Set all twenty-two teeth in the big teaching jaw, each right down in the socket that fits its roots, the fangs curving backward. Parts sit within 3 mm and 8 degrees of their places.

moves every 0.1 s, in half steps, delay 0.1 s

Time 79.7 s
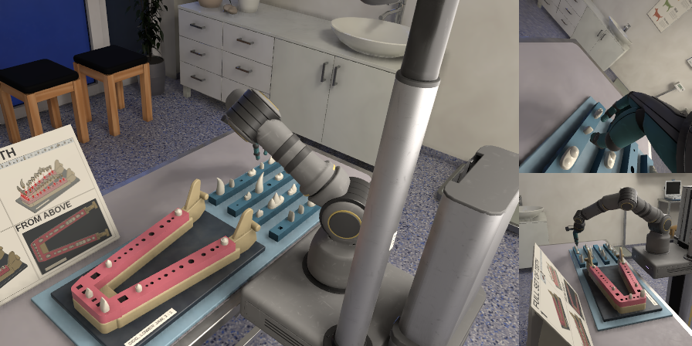C533 R514681554500600499563501578014t513521604i513558605m505537562e503603459

hold
hold
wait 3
R500500498
hold
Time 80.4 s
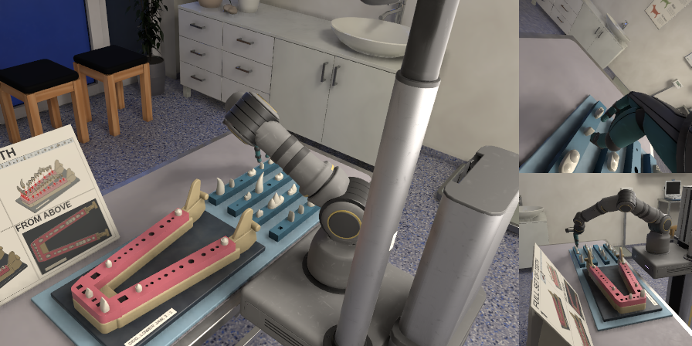C533 R515683555500600500564500577014t513521604i513558605m505537562e503605461

hold
hold
R498514502
R496528502
R496538502
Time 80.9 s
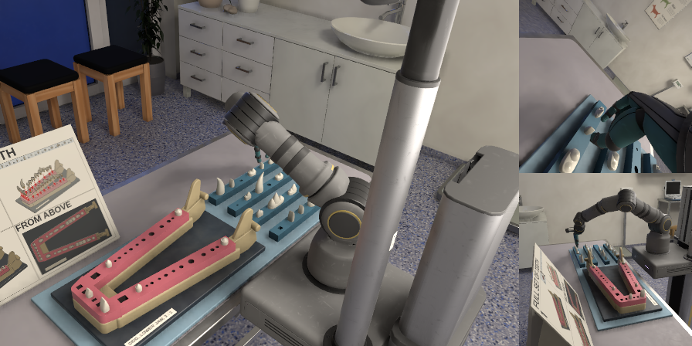C533 R515683555500600500564500577014t513521604i513558605m505537562e503605461

R498536502t500503500i500498500
R500526502t500505500i500496500
R500516500
R500508500t500504500i500496500
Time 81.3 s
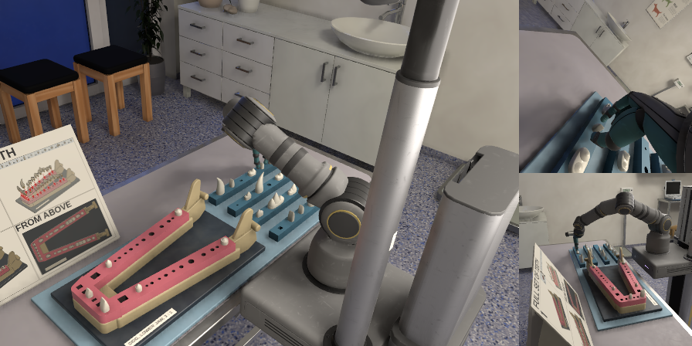C533 R514689555500600500564500577011t513523604i513556605m505537562e502608462

Rt500504500i500496500
Rt500504500i500496500
Rt499504500i500496500
Rt499504500i500495500
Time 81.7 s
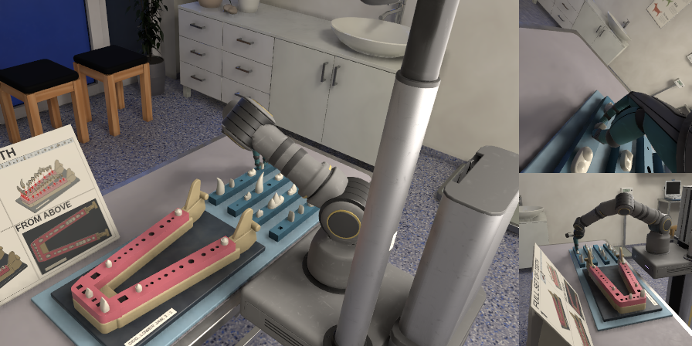C533 R514690555500600500564500577004t513528604i513552605m505537562e501609462

Rt500503499i500497499
Rt501506498i501494498m500500498
Rm500500497
Rt501508498i501492498
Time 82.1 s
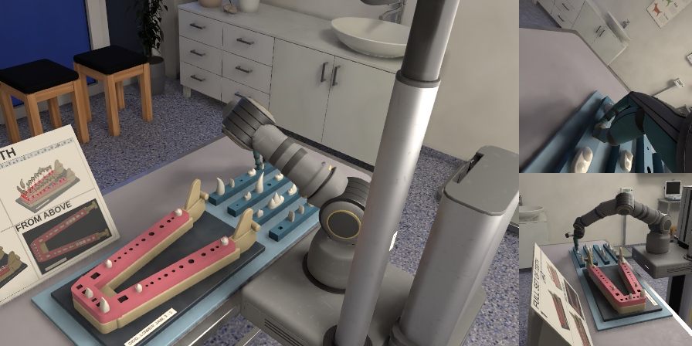C533 R514690555500600500564500577002t513529605i513550605m505537562e501609462

Rm500500497
R500490500
R502470500m500500497e499492490
R493444495500494500500e503476477
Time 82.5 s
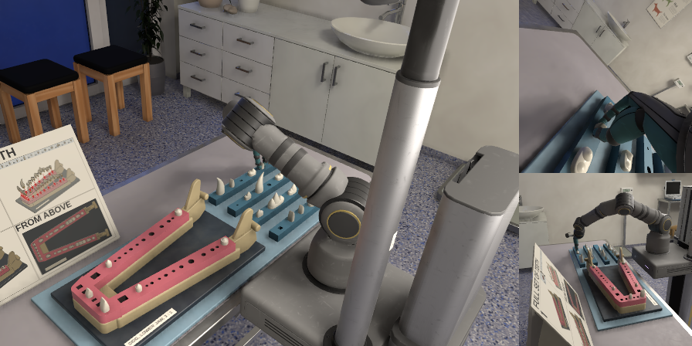C533 R514690555500600500564500577002t513529605i513550606m505537558e501609462

R478420484500486498500e510456463
R448414464500468500500m500500498e518438442
R416422437500448500500e525426423
R391440412500432500500
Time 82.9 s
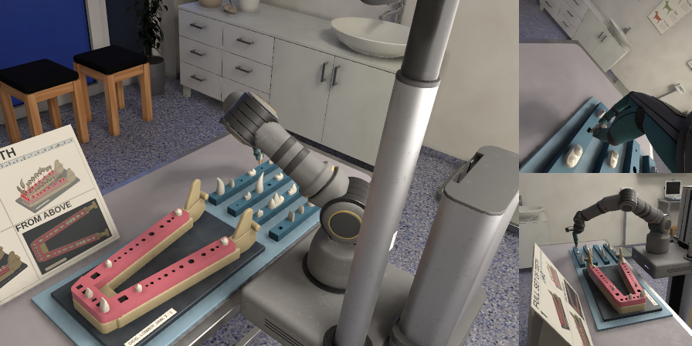C533 R511679553500600500559500581002t513529605i513550606m505537556e503603457

R380454397500422498500
R377466389500416498500
R378472385498414500500
R382478379498412500500
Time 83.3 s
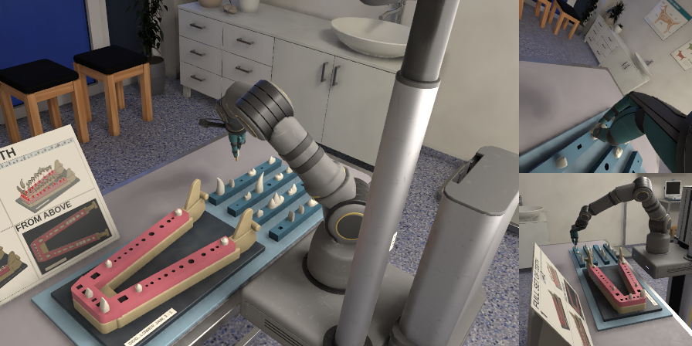C533 R492670537501600501521499598002t513529605i513550606m505537555e509591442

R387480374498410500500
R391482369498410500500
R396484367498410500500
R400486362498410500500
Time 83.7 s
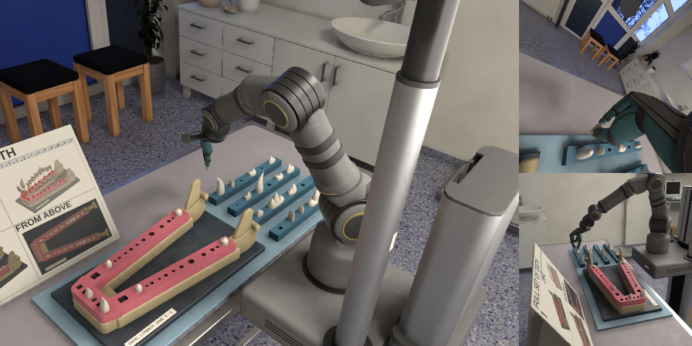C533 R473666517501600500470500595002t513529605i513550606m505537555e521581435

R405488358498408500500
R411488355498408500500
R417488352498408502500
R425490350498408502500
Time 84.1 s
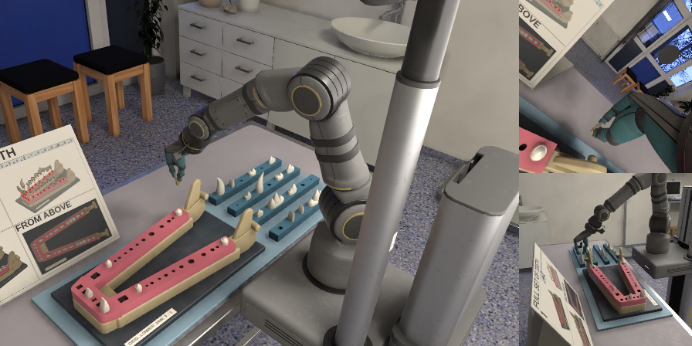C533 R457665494501600501427501568002t513529605i513550606m505537555e531577437

R430492345498408500500
R436494342498408500500
R439496338498408500500
R445498337496408500500
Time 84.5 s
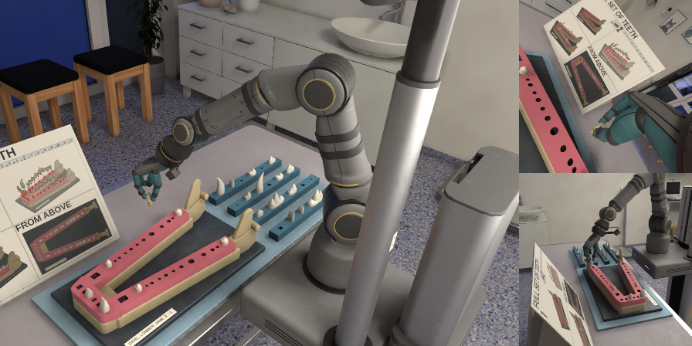C533 R445664468501600501402501522002t513529605i513550606m505537555e533576439

R453502334496410500500
R459504334496410500500
R465508333496412500500
R471514336496414500500e439528493
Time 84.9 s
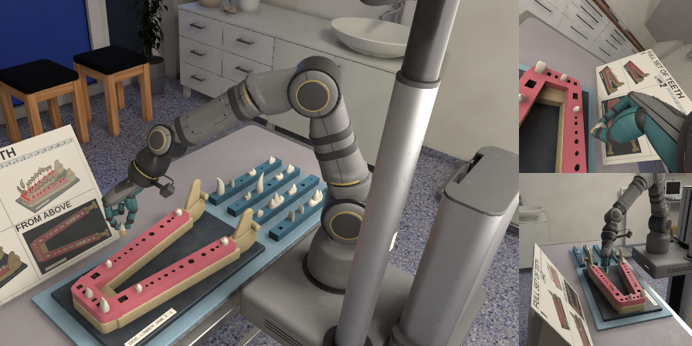C533 R437664441501600502404501471002t513529605i513550606m505537555e528578440

R476520342496418498500
R483530367496432500500
R491540406496454500500
R496538448498474500500
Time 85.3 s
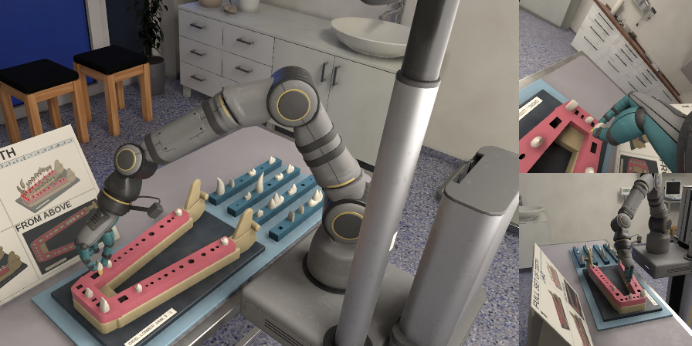C533 R432667415501600501428501431002t513529605i513550606m505537555e518583439

R500524478
R499510494
R500502500498500500500
hold
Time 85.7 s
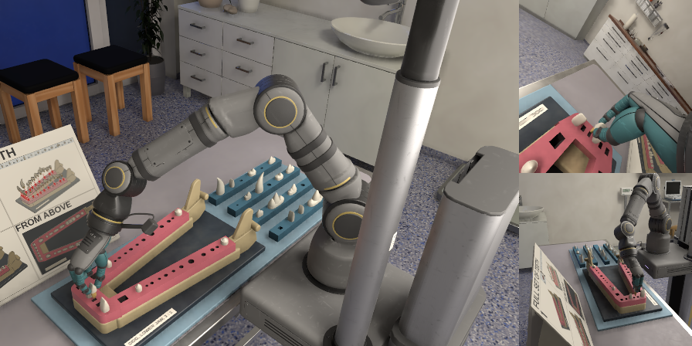C533 R431672408501600501437501423002t513529605i513550606m505537555e513586438

hold
hold
R499500506
R495504511
R495508509498500502500
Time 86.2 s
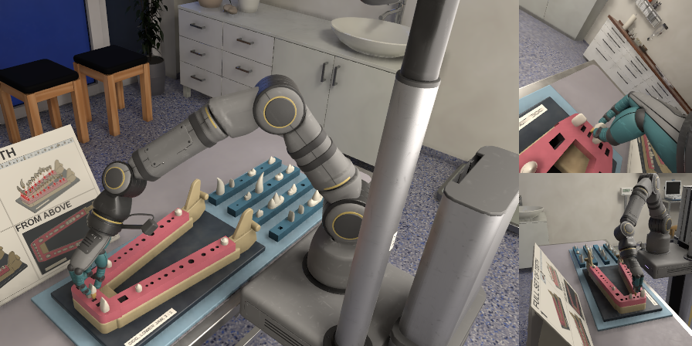C533 R431672408501600500436500423002t513529605i513550606m505537555e513586439

R497510506
R500512502
R502514502
R502514502
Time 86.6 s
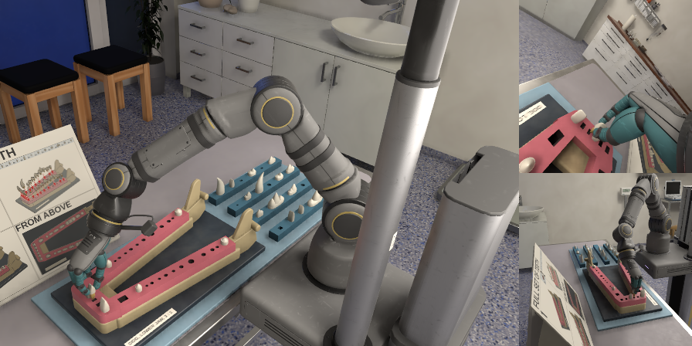C533 R431674409500600499436499423002t513529605i513550606m505537555e512587440

R500514502
R500514502
R500514502
R500514502
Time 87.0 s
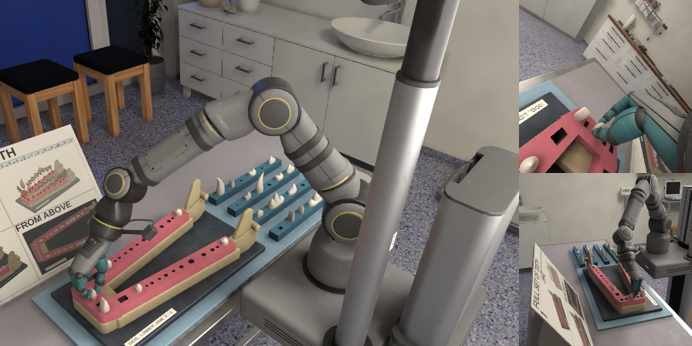C533 R431676409500600500436499423002t513529605i513550606m505537555e511588440

R502514502
hold
hold
R500500502
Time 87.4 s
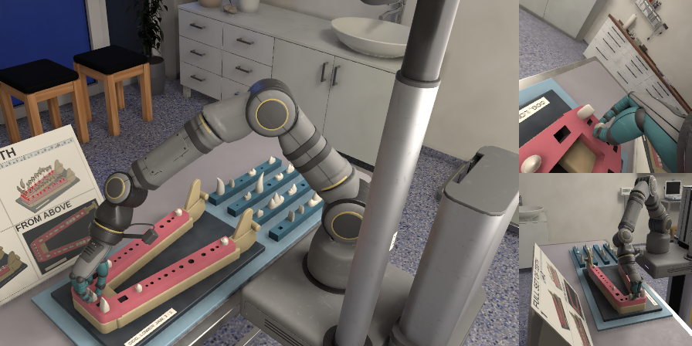C533 R431679409500600499436499423002t513529605i513550606m505537555e510589441

R500500502
hold
hold
hold
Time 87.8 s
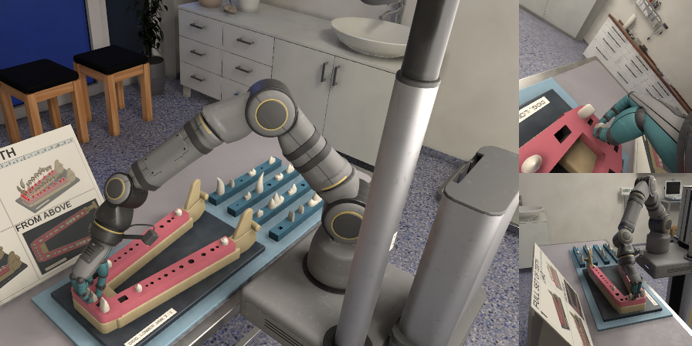C533 R431679409500600499436499423002t513529605i513550606m505537555e510589441

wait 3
R500498504t501505499i501495499
R500496504t500501500i500499500
Rt500499500i500501500
R500496502t500499500i500501500
Rt500498500i500502500
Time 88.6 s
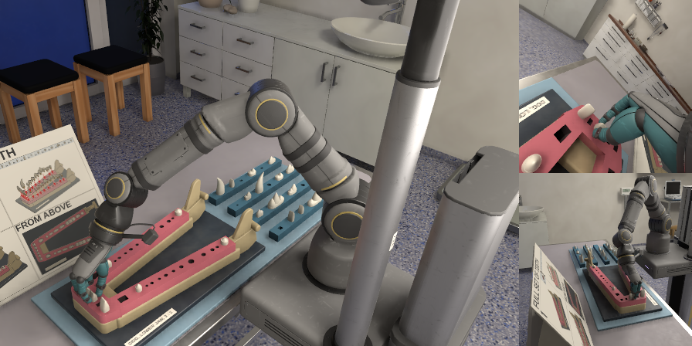C533 R431679409500600499436499423003t513528605i513551606m505537555e510589441

R502492502t500497500i500503500
R502478502t500493499i500506499m500500502
R505460506t500495499
R513444525m500498504
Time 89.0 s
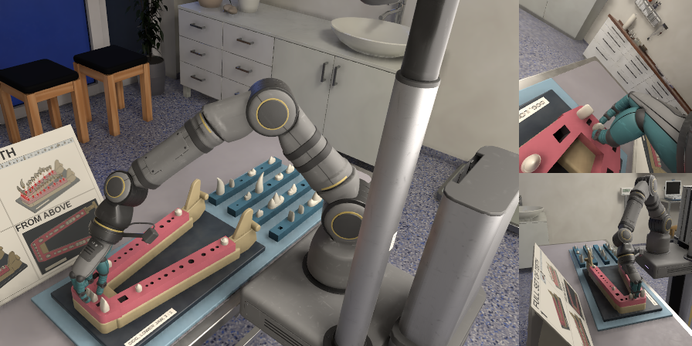C533 R431677409500600500436499423008t513525605i513554606m505537555e511588441

R528436553t500498500m500499504
R546438589
R560444618m500500502
R570454635502500498500m500500502
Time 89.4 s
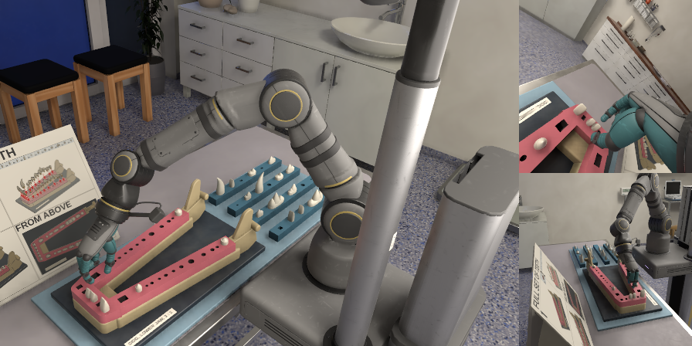C533 R434668416499600500436499423013t513521604i513558605m505536559e518583442

R574462643
R575468645m500500502
R575472647m500501501
R577478648m500501501
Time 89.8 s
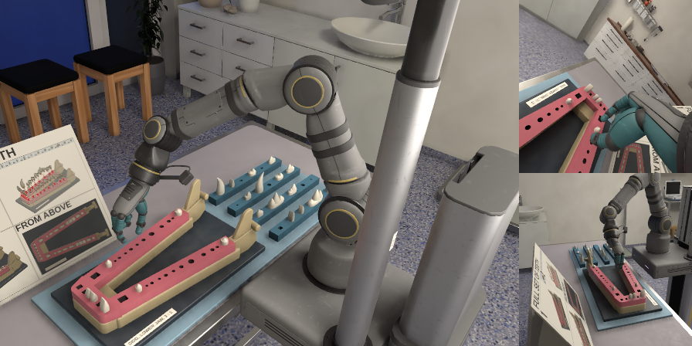C533 R446661438499600500436500423014t513521604i513558605m505536561e528578445

R577482648
R577486648
R577490648
R577494648
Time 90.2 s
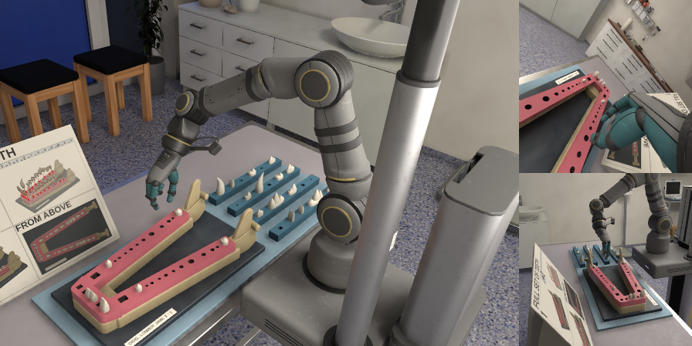C533 R458658462500600500436500423014t513521604i513558605m505537562e534577449

R577500648
R577506648e489522549
R577512646
R575518647
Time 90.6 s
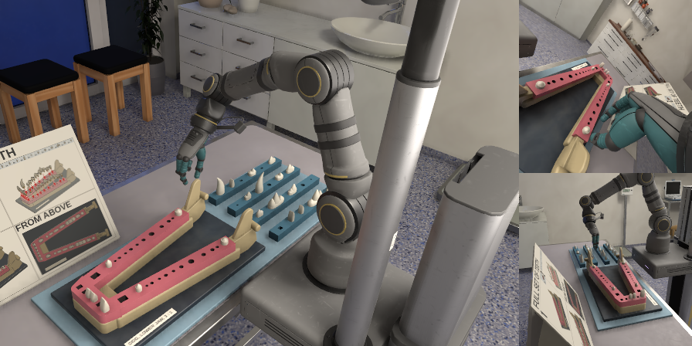C533 R471657486500600500436500423014t513521604i513558605m505537562e534579456

R575528645
R572542641
R569558633500502500500
R561578616
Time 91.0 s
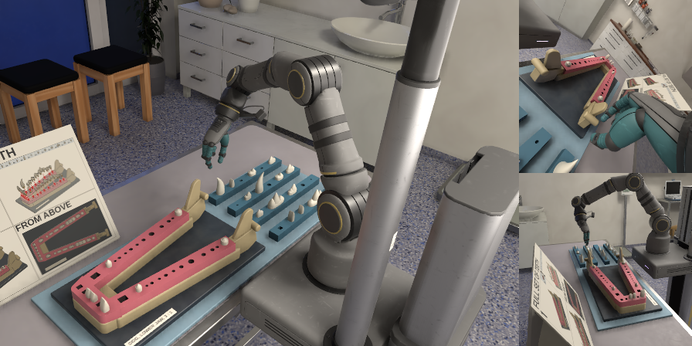C533 R483661510500600500436500423014t513521604i513558605m505537562e532586468

R551592595
R533592563502500500500
R518578534
R508550513
